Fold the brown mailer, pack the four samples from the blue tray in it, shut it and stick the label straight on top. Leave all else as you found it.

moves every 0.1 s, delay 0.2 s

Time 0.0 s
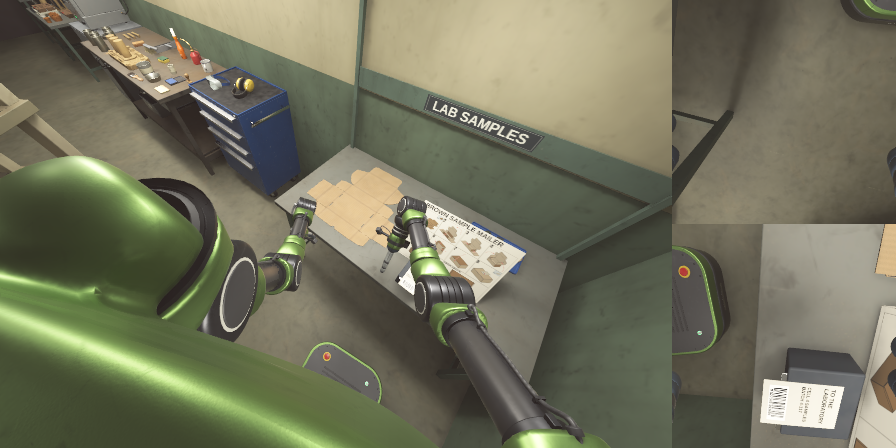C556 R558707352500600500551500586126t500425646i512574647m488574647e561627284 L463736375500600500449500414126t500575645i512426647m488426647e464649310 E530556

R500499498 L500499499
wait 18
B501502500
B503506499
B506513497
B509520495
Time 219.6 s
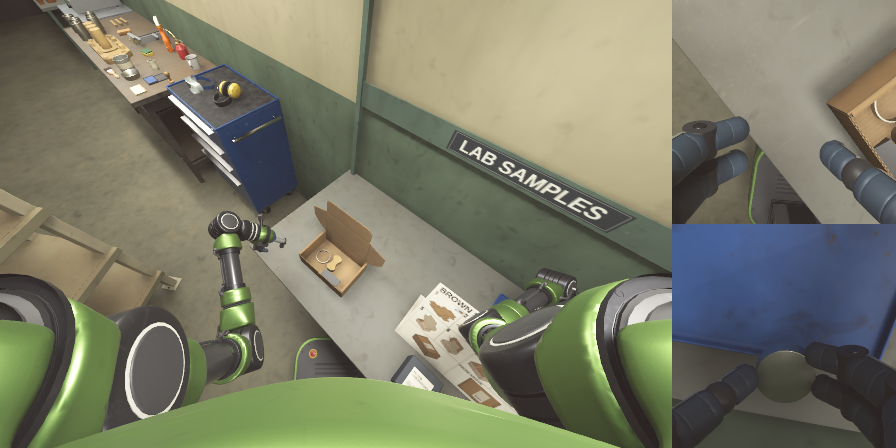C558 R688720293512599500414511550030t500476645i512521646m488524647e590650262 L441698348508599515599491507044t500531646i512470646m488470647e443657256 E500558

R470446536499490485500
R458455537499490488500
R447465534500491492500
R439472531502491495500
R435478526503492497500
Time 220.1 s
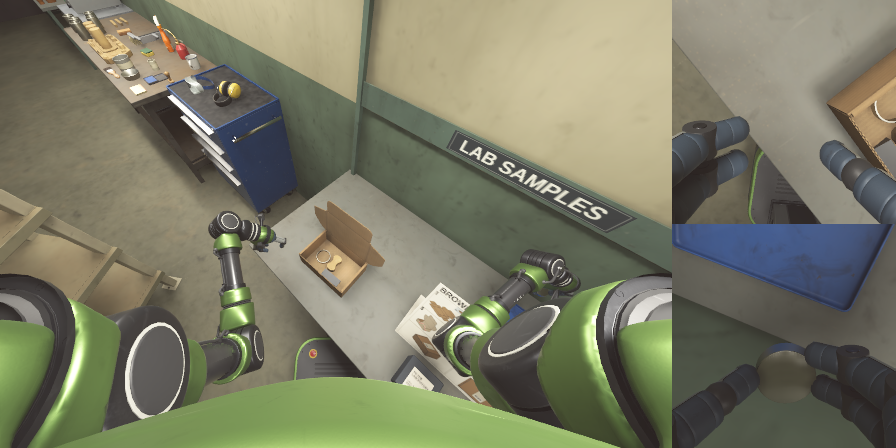C558 R680696305536593502413533537029t500476645i512521646m488524646e576654259 L441698348508599514599491507044t500531646i512470646m488470647e443657256 E500558

R432483523503493499500
R430487519503493501500
R429490517503493502500
R428491515504493504500
R427492513504493504500
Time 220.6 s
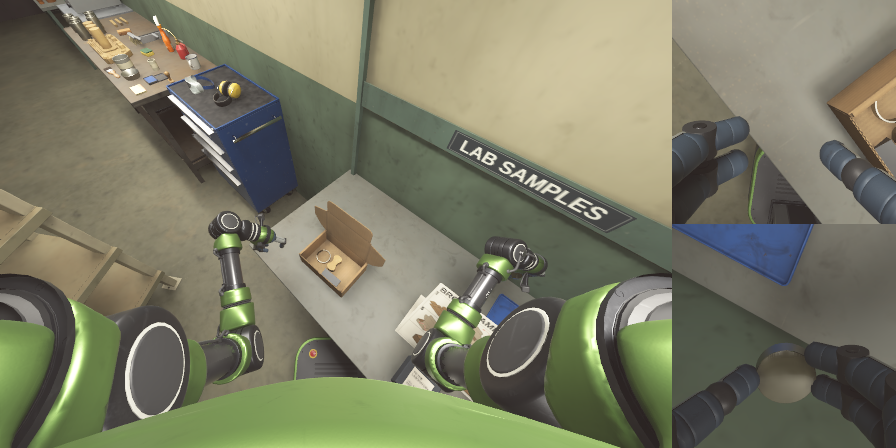C558 R658687316540591508412537529029t500476645i512521646m488524646e563657251 L441698348508599515599491507044t500531646i512470646m488470647e443657256 E500558

R427493510504492505500
R427495507504492506500
R427496505504492507500
R427496504505492508500
R426497502505492509500
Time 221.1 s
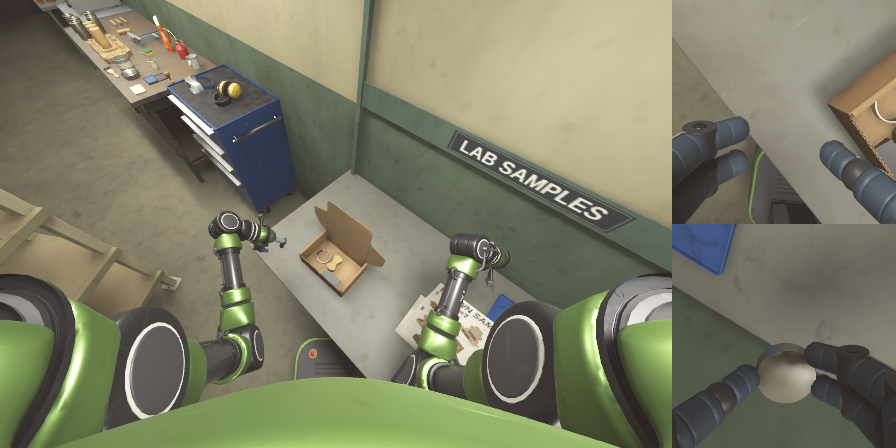C558 R626683322535592517407531521029t500476645i512521646m488524646e555657240 L441698348508599514599491507044t500531646i512470646m488470647e444657256 E500558

R426497500504492510500
R427498497504491511500
R427498495504491511500
R427498494504490512500
R427498492503490513500
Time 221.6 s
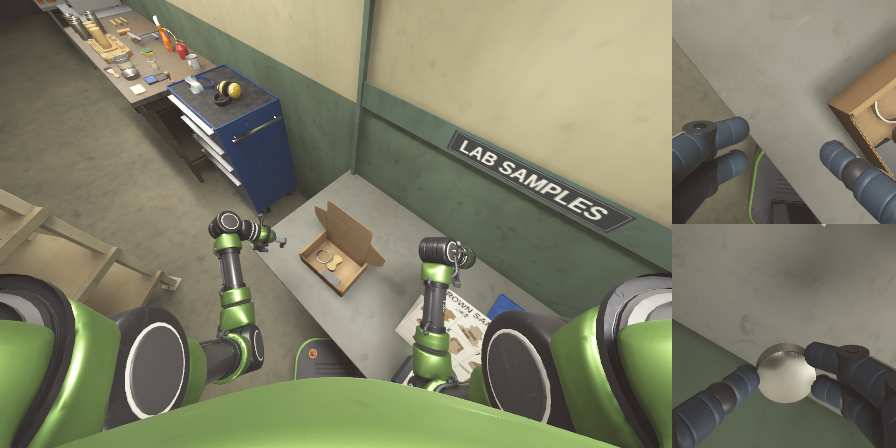C558 R596682324522594526403520512029t500476645i512521646m488524646e555656229 L441698348508599515599491507044t500531646i512470646m488470647e444657256 E500558

R428498490502490514500
R428498488502489514500
R428498486501488514500
R428499484500488514500
R428502485499487514500
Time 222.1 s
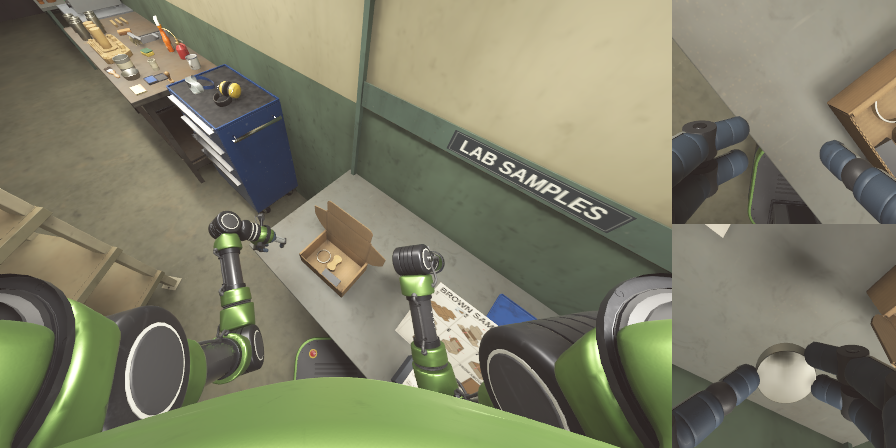C558 R567681321503595532400503499029t500476645i512521646m488524646e561655222 L441698348508599515599490507044t500531646i512470646m488470647e444657256 E500558

R429506489498487512500
R431513501496487508500
R435521515494489504500
R442529530492491499500
R450536539490493495500
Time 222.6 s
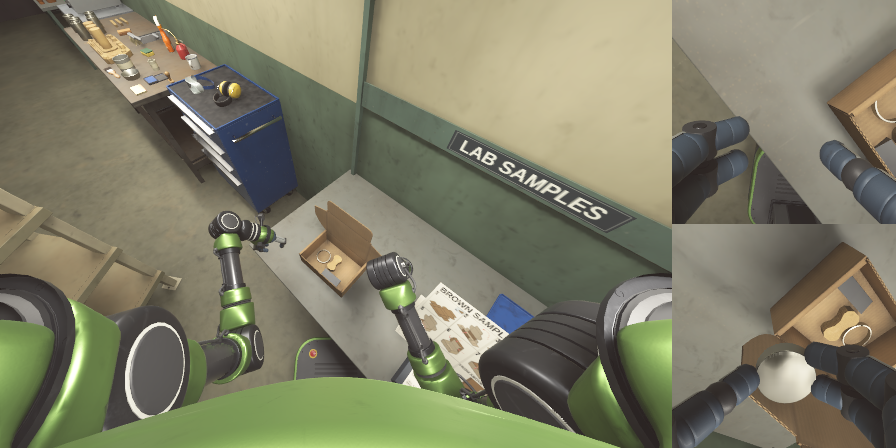C558 R538682317483594530402488482029t500476645i512521646m488524646e568655224 L441698348508599515599491507044t500531646i512470646m488470647e443657257 E500558

R459542543489494491500
R467548542487495489500
R475554534486495487500
R483556525485495486500
R491542513489497489500
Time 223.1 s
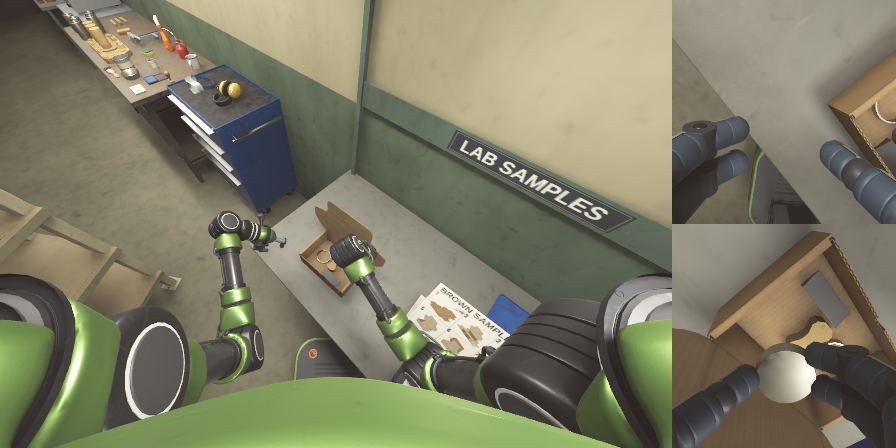C558 R518698331488598515404492474029t500476645i512521646m488524646e556657247 L441698348508599514599491507044t500531646i512470646m488470647e444657256 E500558

R497523506494498494500
hold
R501501499
hold
hold
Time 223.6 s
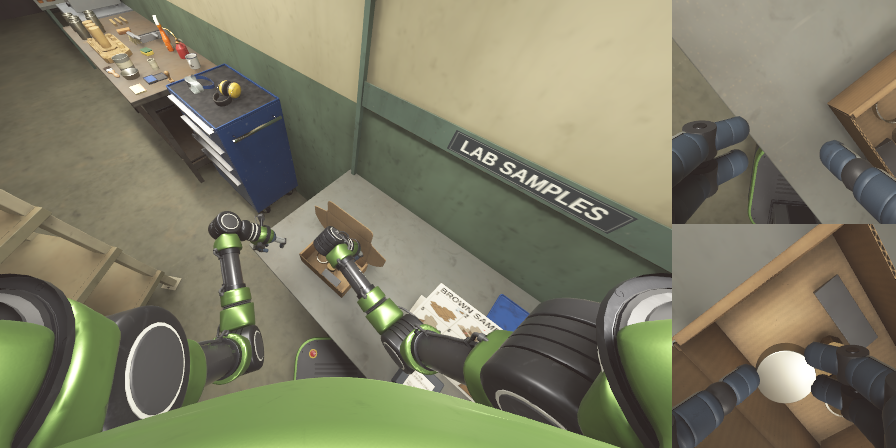C558 R514713337500600500405500470029t500476645i512521646m488524646e547655260 L442698347508599514599490507044t500531646i512470646m488470647e444657256 E500558

R500515499
R500530499
R500545499
R501551499
R501550499
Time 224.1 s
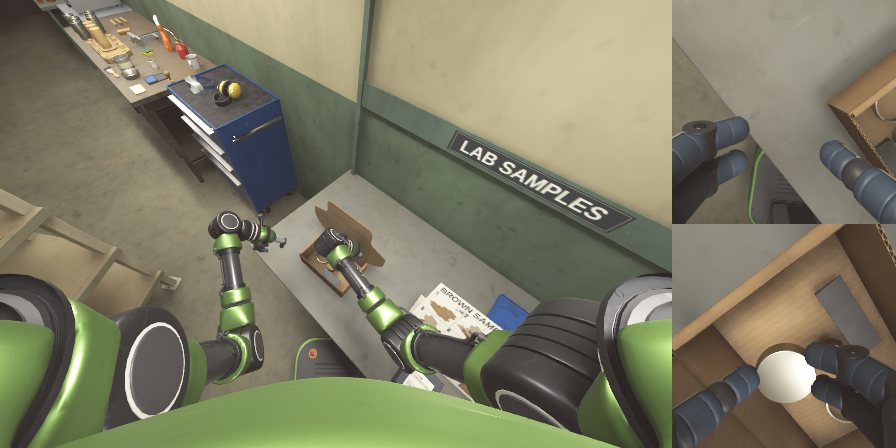C558 R514717337500600500405500470029t500476645i512521646m488524646e546655261 L441698347508599515599490507044t500531646i512470646m488470647e444657256 E500558

R501546499
R501535499
R500524499t500509498i500491497m500491497
Rt500503499i500497499m500497499
R501505498t500499500i500501500m500501500
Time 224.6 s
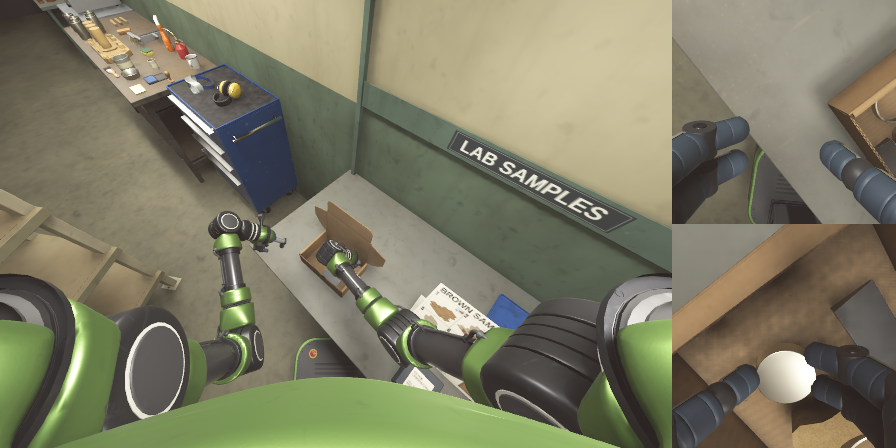C558 R514736337500600500405500470029t500476645i512521646m488524646e544654264 L441698347508599515599490507044t500531646i512470646m488470647e444657256 E500558

Rt500498500i500502500m500502500
R501500499t500497500i500503500m500503500
Rt500496500i500504500m500504500
Rt500495500i500507500m500505500
Rt500497500
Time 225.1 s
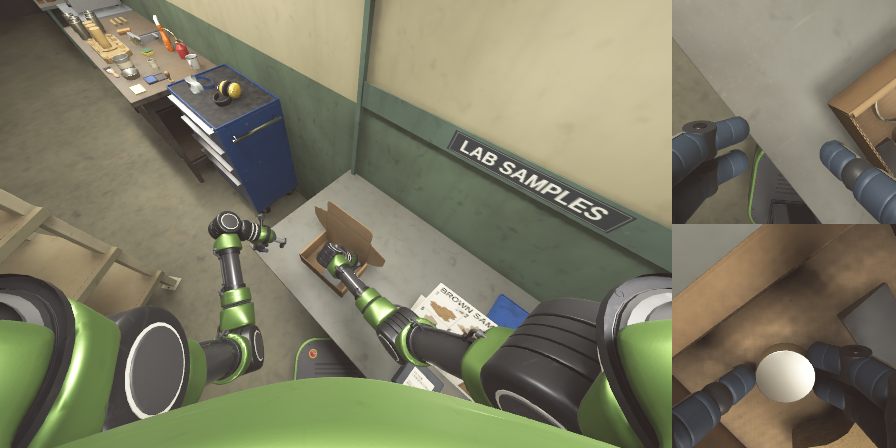C558 R514740337500600500405500470034t500473645i512523646m488526646e544654265 L441698347508599515599490507044t500531646i512470646m488470647e444657256 E500558

hold
Ri500502500
hold
Rt500499500
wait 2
R500492499
R500483499
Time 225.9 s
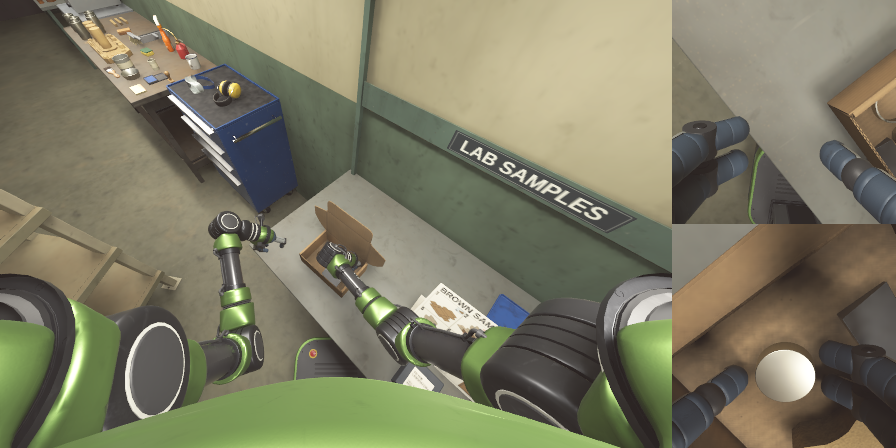C558 R514740337500600500405500470045t500468645i512530647m488531646e543654265 L441698347508599515599490507044t500531646i512470646m488470647e444657256 E500558

R501468499
R501455499
R501445499
R500443499500501501500t500503500i500496500m500496500
R498453501502505504500t500504500
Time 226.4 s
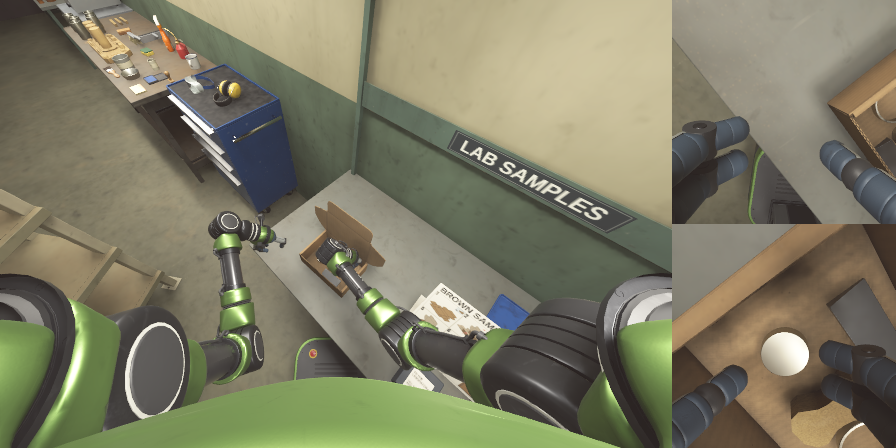C558 R514729337500600501405500470045t500468645i512530647m488531646e545655262 L441698347508599515599490507044t500531646i512470646m488470647e444657256 E500558

R494464504504510509500m500496500
R486472509506514513500t500503500i500497500
R478473514506516515500i500499500
R469472520506517515500t500505499i500496499m500496499
R462470524506517515500t500500501i500501500m500499500
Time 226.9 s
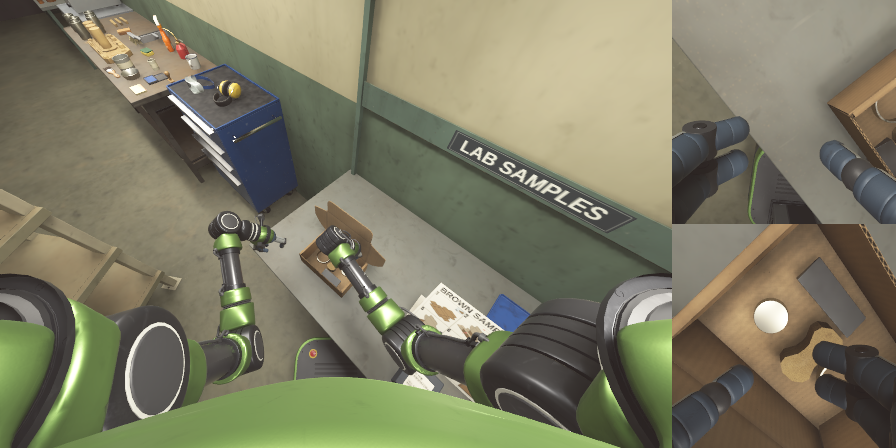C558 R511713339491599506402492480037t500472645i512526646m488526646e547656260 L441698348508599515599490507044t500531646i512470646m488470647e444657256 E500558

R456469528507517515500i500501500
R452468529507516515500t500498501m500501501
R451467530507515515500
R450467531506515515500m500501500
R450467531506515515500
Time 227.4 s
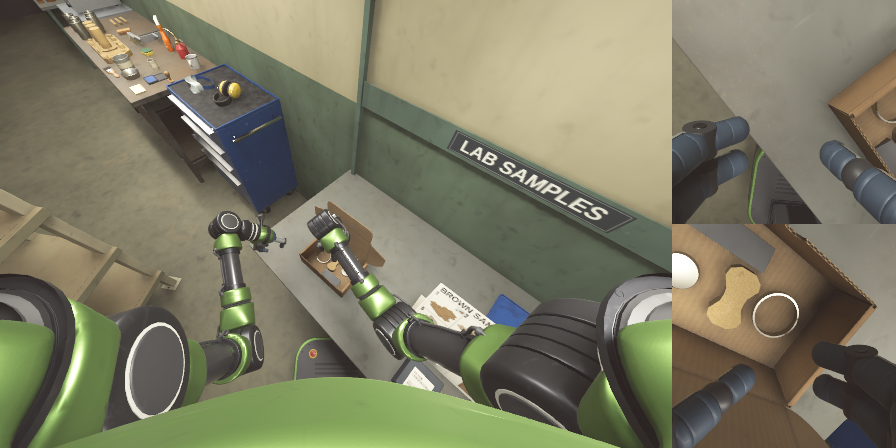C558 R494701350473594519404472501036t500473646i512526646m488526647e542653267 L441698347508599515599490507044t500531646i512470646m488470647e444657256 E500558

R450467531506515515500
R451468530507516515500
R455469528507515514500
R468477519505511511500
hold
